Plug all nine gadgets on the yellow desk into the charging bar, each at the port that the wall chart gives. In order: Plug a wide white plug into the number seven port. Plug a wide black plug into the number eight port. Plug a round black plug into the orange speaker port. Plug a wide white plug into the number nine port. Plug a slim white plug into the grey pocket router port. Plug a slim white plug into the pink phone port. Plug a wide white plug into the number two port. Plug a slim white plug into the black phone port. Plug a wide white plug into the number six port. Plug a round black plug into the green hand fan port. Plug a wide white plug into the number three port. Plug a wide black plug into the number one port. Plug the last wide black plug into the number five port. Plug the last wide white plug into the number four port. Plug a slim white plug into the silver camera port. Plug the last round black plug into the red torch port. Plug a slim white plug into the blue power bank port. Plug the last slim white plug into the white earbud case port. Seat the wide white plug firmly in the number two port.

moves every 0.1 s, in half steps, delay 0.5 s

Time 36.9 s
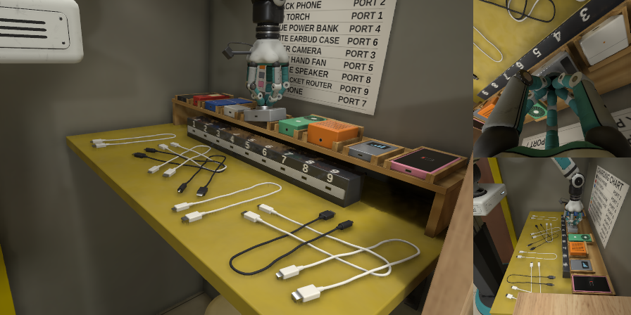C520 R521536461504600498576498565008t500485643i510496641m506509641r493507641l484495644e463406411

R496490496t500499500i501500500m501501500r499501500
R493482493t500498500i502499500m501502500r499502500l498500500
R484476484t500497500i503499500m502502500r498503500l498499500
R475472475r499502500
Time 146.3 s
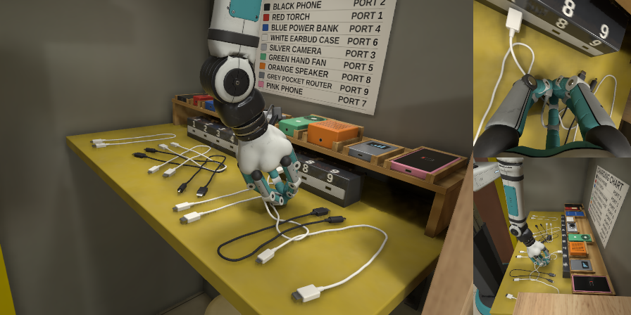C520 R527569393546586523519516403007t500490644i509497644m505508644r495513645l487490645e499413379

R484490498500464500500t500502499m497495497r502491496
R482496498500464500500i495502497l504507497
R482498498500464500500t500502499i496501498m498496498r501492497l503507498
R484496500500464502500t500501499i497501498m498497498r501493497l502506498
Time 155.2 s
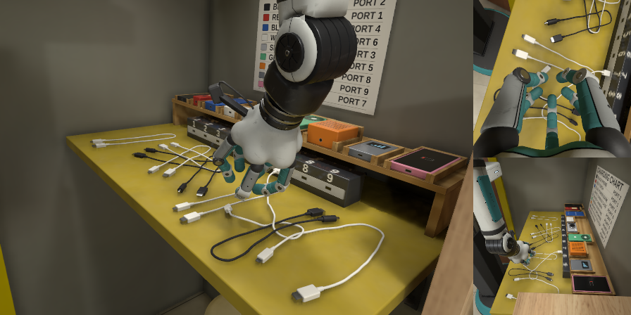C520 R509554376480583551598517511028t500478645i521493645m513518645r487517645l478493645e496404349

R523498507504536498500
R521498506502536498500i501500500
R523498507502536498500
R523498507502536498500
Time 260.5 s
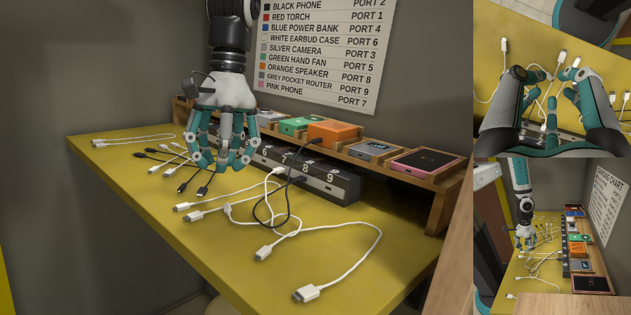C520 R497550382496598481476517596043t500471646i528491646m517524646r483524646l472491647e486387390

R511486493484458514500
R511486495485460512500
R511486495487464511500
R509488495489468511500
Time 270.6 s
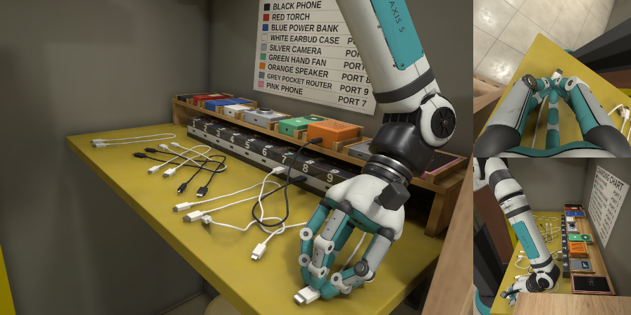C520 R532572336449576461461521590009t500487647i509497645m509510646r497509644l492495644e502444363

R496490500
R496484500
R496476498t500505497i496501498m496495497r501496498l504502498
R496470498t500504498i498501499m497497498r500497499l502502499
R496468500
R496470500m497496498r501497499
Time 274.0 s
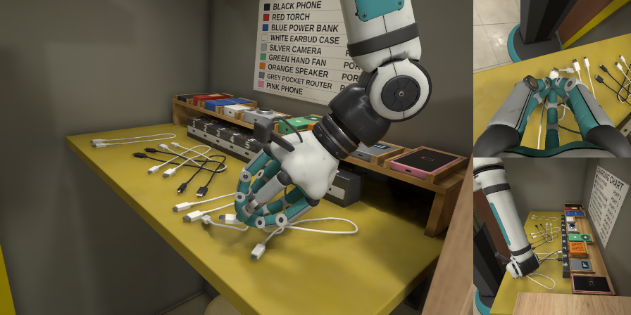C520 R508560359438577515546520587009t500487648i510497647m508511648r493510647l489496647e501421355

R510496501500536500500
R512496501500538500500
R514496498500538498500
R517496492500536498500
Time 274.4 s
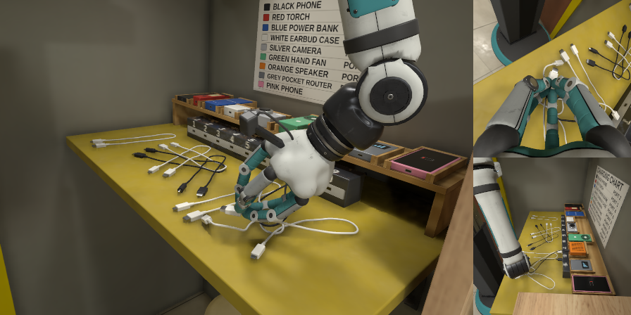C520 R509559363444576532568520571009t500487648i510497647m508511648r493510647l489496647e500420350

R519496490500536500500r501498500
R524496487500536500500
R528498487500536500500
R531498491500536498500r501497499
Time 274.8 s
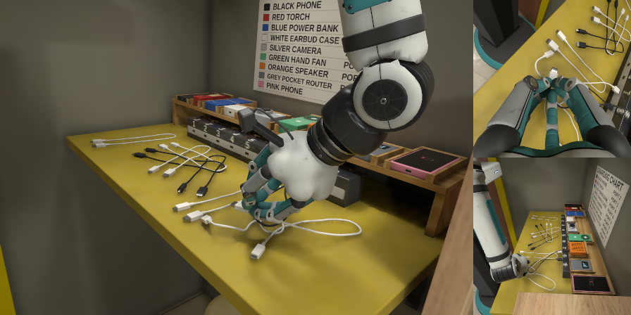C520 R513559363455577546585520549009t500487648i510497647m508511648r493510647l489496647e499419345

R532500500500536498500l501501500
R532500506500536500500
R531500512500536500500
R528500515500536498500
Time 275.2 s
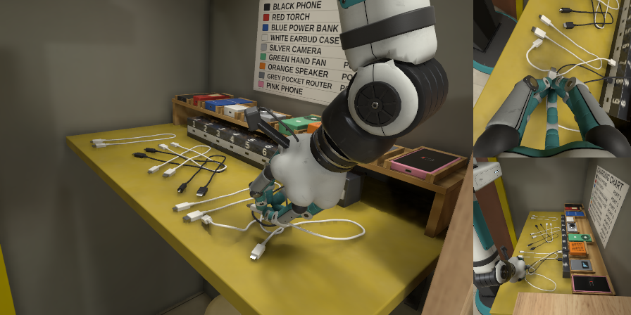C520 R519559361469576557595521523009t500487648i510497647m508511648r494510647l489496647e497418339

R528502517500536498500r500499499
R528502519500536500500
R526502521500536500500
R521502529500536498500
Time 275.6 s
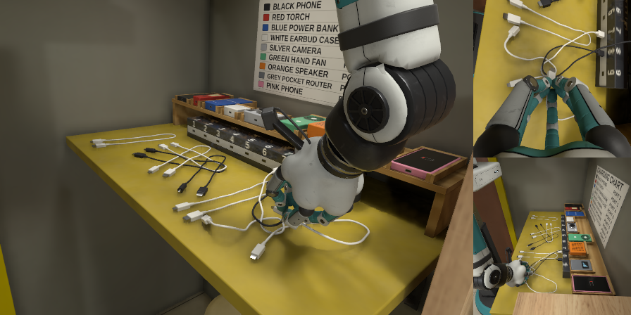C520 R528559362486577563598520497009t500487648i510497647m508511648r494510648l489496647e496418337

R516504536500536498500
R513506542500538498500
R511508548500538498500
R507508547502536498500
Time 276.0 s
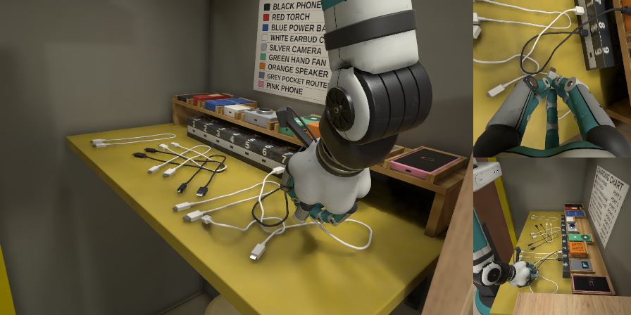C520 R535560366504577564593521470010t500487648i510497647m508511648r493510647l489496647e497417338

R505508547502536498500
R499508546500538498500
R493508543500536496500
R496508538502532496500
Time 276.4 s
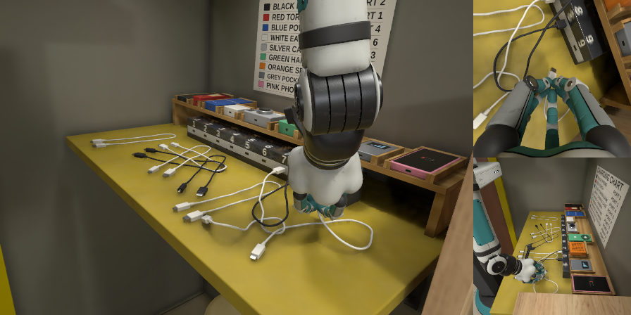C520 R539562375522577560581520445010t500487648i510497647m508511648r493510647l489496647e498416344

R502508534502526496500
R505506525500516498500
R506502515
hold
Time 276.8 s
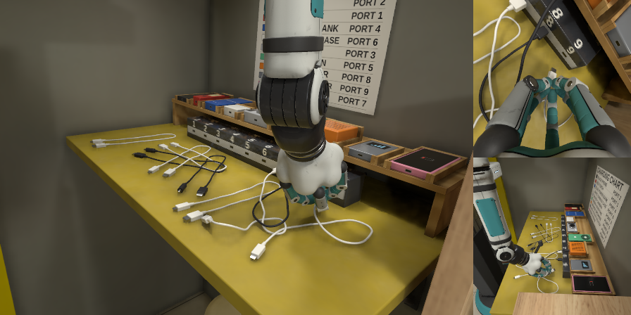C520 R540564385539576553563520425010t500487648i510497647m508511648r493510647l489496647e500416354

hold
hold
R498502496500494500500
R497504490500486502500
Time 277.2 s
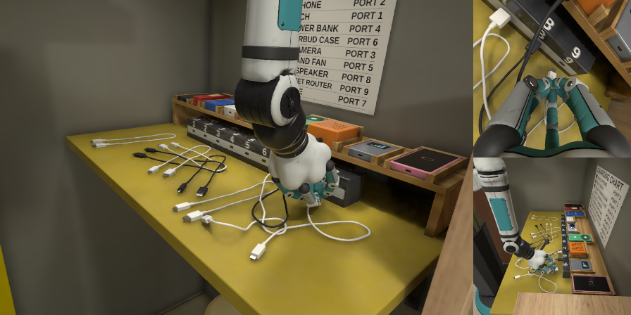C520 R541566391546575548553520418010t500487648i510497647m508511648r493510647l489496647e501417361

R496508481498480502500
R495512477498478502500
R494514481500482502500
R495514487500488502500
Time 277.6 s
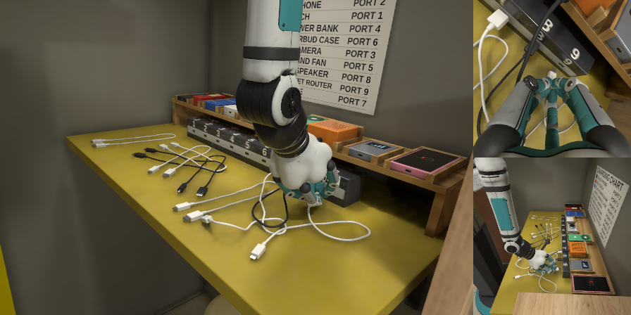C520 R542566390545575548555520419010t500487648i510497647m508511648r493510647l489496647e501418361

R497512494498492500500
R498506498t500500499i502499500m500499499r500500499l499500499
R498500500500498500500t500499499i503499500m500500499r499501499l497499499
R500496502t500501499i502499500m500499499r499500500l498500500
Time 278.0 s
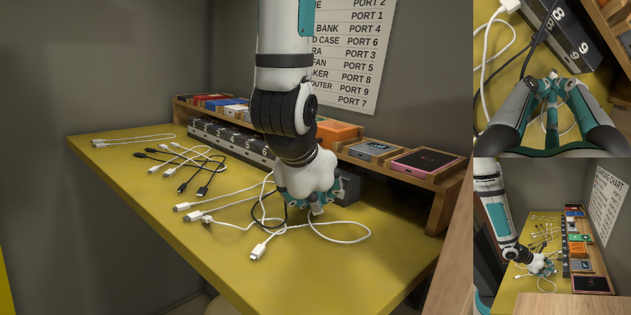C520 R541569387536576554566520427010t500487648i510497647m508511648r493510647l489496647e501421355

R500494504t500498499i504499500m501502499r498503500l495499500
R502492504t500499499i502499500m501501499r499501500
R502490504t500496500i505498500m503504500r497504500l493498500
R500488504t500499500i502499500m501502500r499501500l498499500
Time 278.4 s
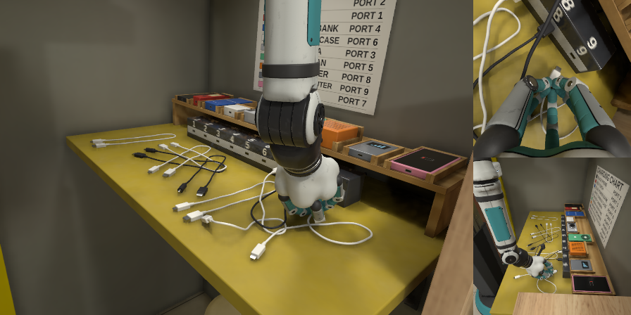C520 R541571386534576555569519430011t500486647i511496646m508511647r493510647l489496646e501422354

R500484504t500496500i505499500m503504500r497504500l497499500
R500482504t500493500i507498500m504505500r496505500l495498500
R498482502t500492500i507498500m504506500r495506500l494498500
R498484500
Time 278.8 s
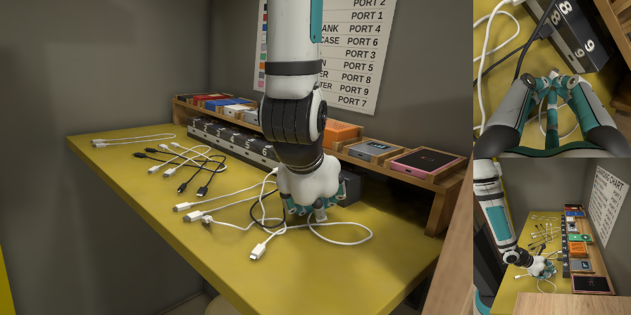C520 R541569387534576555569520430014t500485646i514495646m509512646r491512647l484495646e501421355

R498490500
hold
hold
R501500506
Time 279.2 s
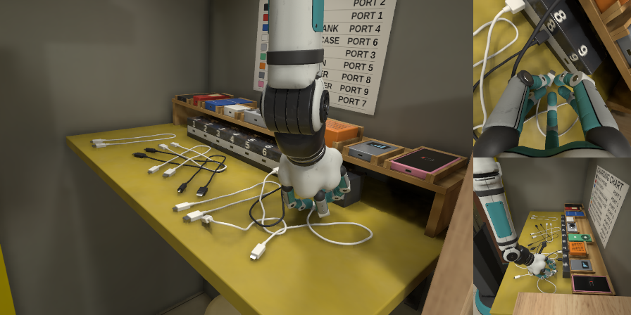C520 R542566388534577555569519430027t500478646i520493646m513517646r488517646l480493646e501418355

R503506512500498500500
R503512512500496500500
R501514510500496500500
R499512506
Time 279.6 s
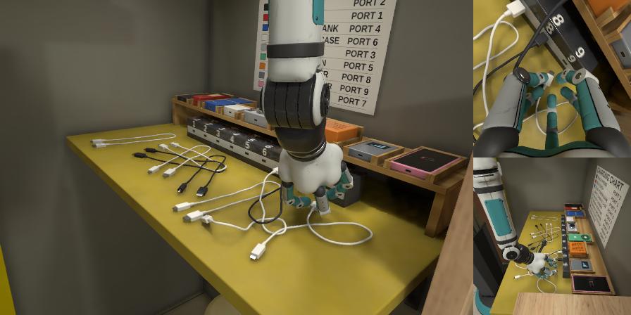C520 R542565387534576555569520430033t500475646i523493646m514519646r486519647l477493646e501417355

R498510500t500501500i499500500m499499500r501499500l501500500
R495512491t500505500i496501500m497496500r503496500l504501500
R489516487t500508500i492502500m495493500r505493500l507502500
R491514491t500511500i490503500m494492500r505492501l508504501
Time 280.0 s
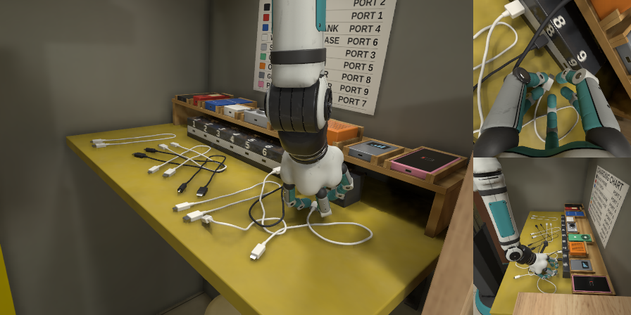C520 R542568390532577555570520432033t500475646i523493646m514520646r485519647l477493646e501420357

R494510495t500502499i496501498m498496498r499498500l500503500
Rt500506497i492503495m495492495r501494497l504504498
R496506502t500507496i491503495m493491494r502493496l505505497
R496506500t500507498m494493496
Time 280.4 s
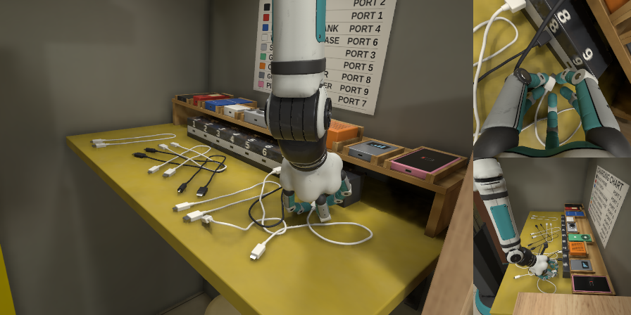C520 R542571389533576556571520432023t500480647i520493647m512517647r492515645l484492645e501423356

Rt500504498i496502499m496496498r500496499l502504499
Rt500504498
Rt500504498
hold
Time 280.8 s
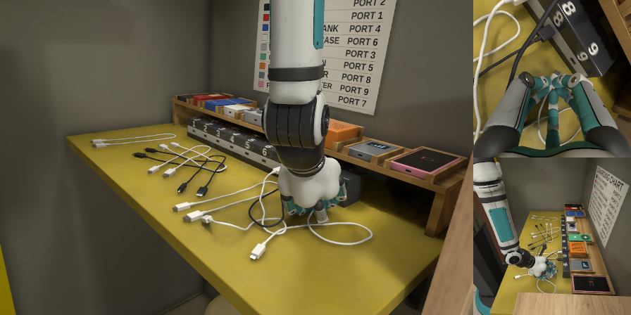C520 R541572388532577556570520432009t500486645i511496643m508510644r496509643l490494643e502424356

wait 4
R498502500
R498498500
R498492500
R498486500l502503499
R498482500500502500500t500502499i499501500m497497498r501497499l501502500
R496486502500506500500t500501500i501500501m498498499r500498500l500502500
R495488506500514500500
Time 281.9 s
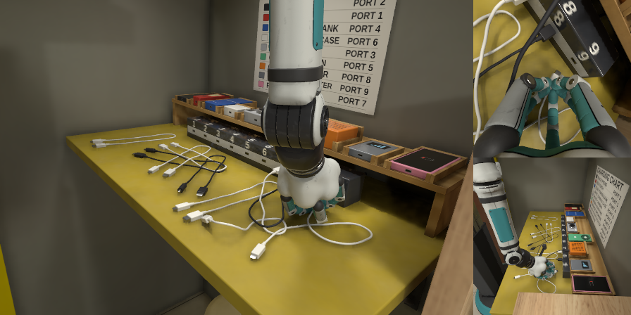C520 R541572388532577556570520432008t500487645i509496644m508510645r495509644l490494644e501424356

R499484510500522500500
R499484512500528500500t500502499i499501500
R496488514500532500500t500503498i498501499m497497498r501496498l502502499
R497492512500528500500m497496497r502495497l503502498
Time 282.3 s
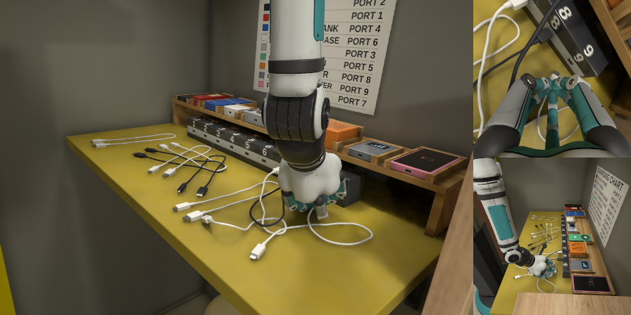C520 R541569388533577555569520430009t500487646i510496644m508510645r494510645l489495645e501421356

R499494508500520498500t500504498i497501498m496495497r503495497l504503498
R498496504500512498500t500503499i498501499m497496498r502496498l503502499
Rt500502500i500501500m498498499r501497499l501502500
hold
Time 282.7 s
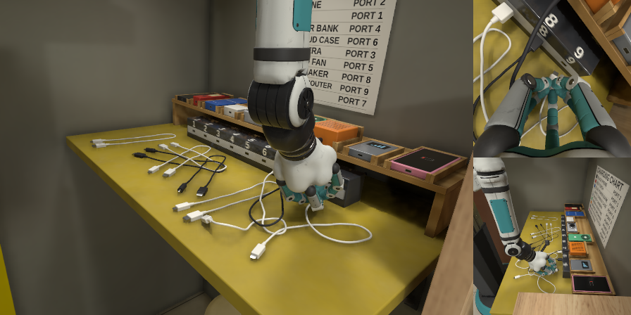C520 R542566391543577547553520418009t500487646i510496645m508510645r494510645l489495645e501417362

Rt500502499
Rt500503498i498501499m497497498r502496498l503502498
Ri499501500m498497499r501497499l503502499
Rt500502499
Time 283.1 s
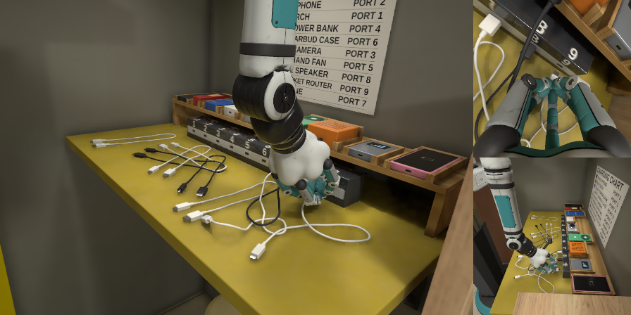C520 R542566392548577542545520413009t500487646i510496644m507509645r494510645l489495645e501416365

hold
hold
Rt500503499i498501499m497497498
hold
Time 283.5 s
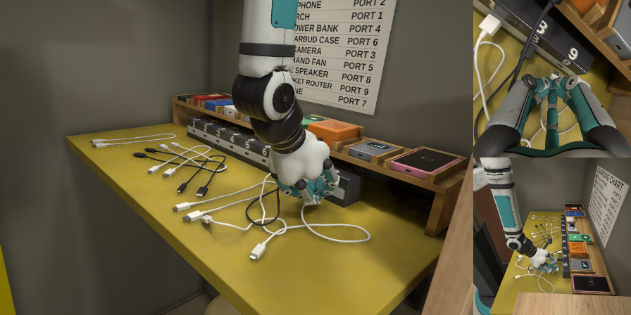C520 R542566392548577542545520413008t500487646i510496645m507510646r494510646l489495645e501416365

Rr502496498
Ri498501499m497496498l503502498
R500496502t500504498i497501498m496495497r503495497l504502497
R500496504498500500500t500505498i496502498r503494497l505503497
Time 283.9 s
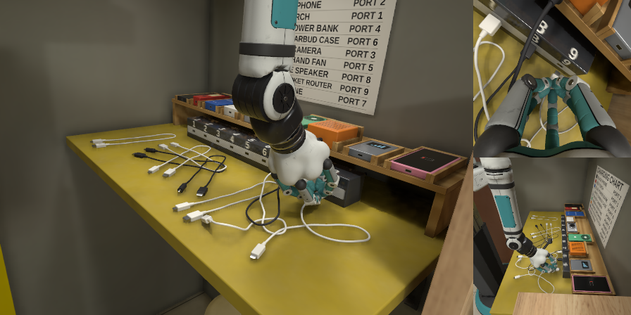C520 R542566392548577542545520413009t500487646i510496645m507510646r494510646l489495646e501416365

R501494508496502498500t500505497i495502497m495494496r504493496l506503497
R501494510494502497500m496495496r503494496
R503494510t500502498i498501499m497497498r502496498l503502498
R505494509498500498500t500502499
R505496507
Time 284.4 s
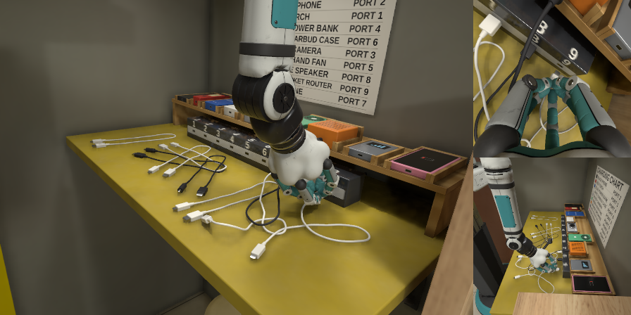C520 R542566392548577542545520413008t500488646i510496645m507509646r494510646l489495645e501416366

R503498506t500504499m497496498l504502498
R504498504t500505498i496502498m496495497r503495497l505503497
R506496503m496494496r504494496l506503497
Rt500506497i494502497m495493495r505493495l508503496
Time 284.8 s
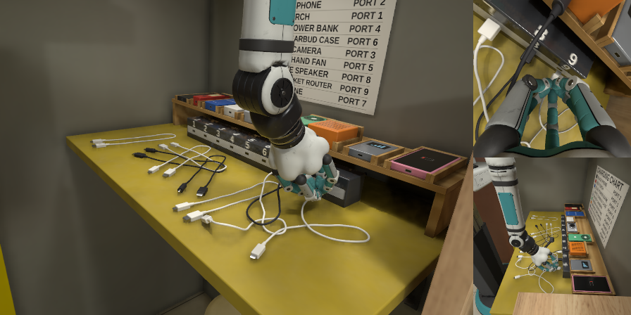C520 R543565394550577539544516412007t500488646i509497645m507509646r494509646l489495646e501415369

Rr506492494l509504495
R504498504r506492495
Ri494502497
R504496502500500498500
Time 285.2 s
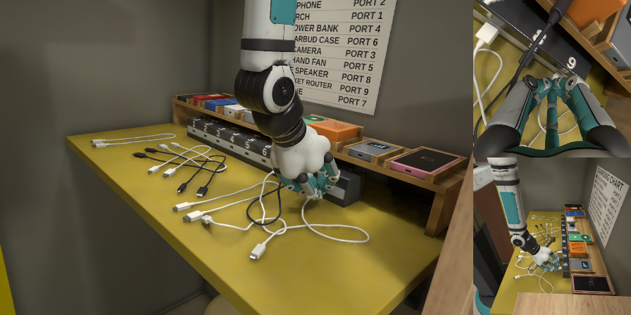C520 R543565395550577539544516412007t500488646i509497645m506509646r493510646l488495646e501415370

R504496502t500506497
R502498502
R500498500
R498500498m495493496
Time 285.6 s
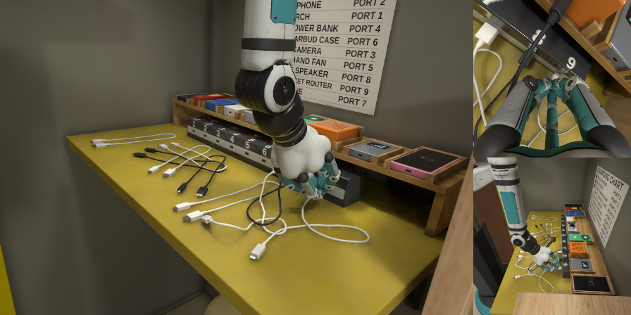C520 R543565395550578539544516412007t500489646i509497645m506509646r493510646l489495646e501415370

R494500495
R491500495t500505497i495502497m496493496l507504496
R491500495t500504498i496501498m497495497r503494497l505504497
R494500495t500502499i498501499m498496498r502496498l503503499
